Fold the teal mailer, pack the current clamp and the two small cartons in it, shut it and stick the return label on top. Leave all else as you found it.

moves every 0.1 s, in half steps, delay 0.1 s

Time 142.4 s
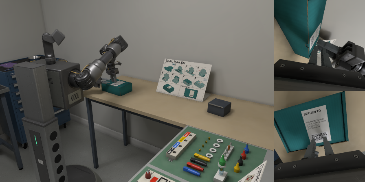C522 R445666728509599510576500435024e465575669 L435662725593518532515402512012e329632753

R533424483 L440458537e430448525
R535412481 L431450541
R531426481 L441456533
R520458490 L467476519
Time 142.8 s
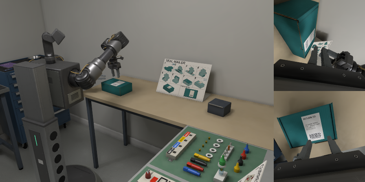C522 R452648724509599511576500435050e467566661 L422652733593518532515402512012e313622758

L491494508
R502502502
hold
hold
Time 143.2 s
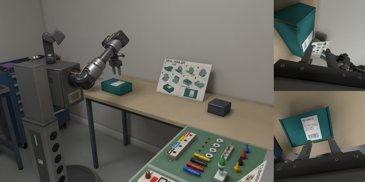C522 R452648724509599511576500435050e467565660 L422652734593518532515402512040e311621759

hold
hold
hold
hold
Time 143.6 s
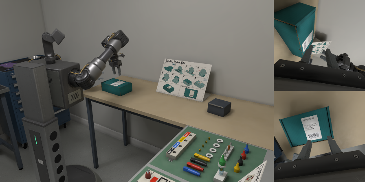C522 R452648724509599511576500435050e467565660 L422652734593518532515402512040e311621759

hold
hold
hold
hold
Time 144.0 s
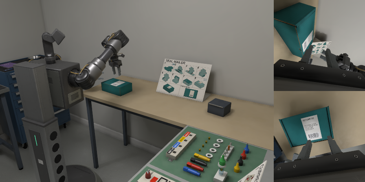C522 R452648724509599511576500435050e467565660 L422652734593518532515402512040e311621759

hold
hold
hold
hold
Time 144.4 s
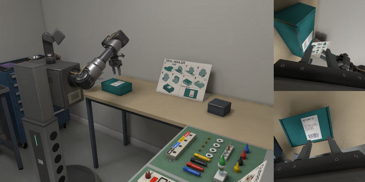C522 R452648724509599511576500435050e467565660 L422652734593518532515402512040e311621759

done
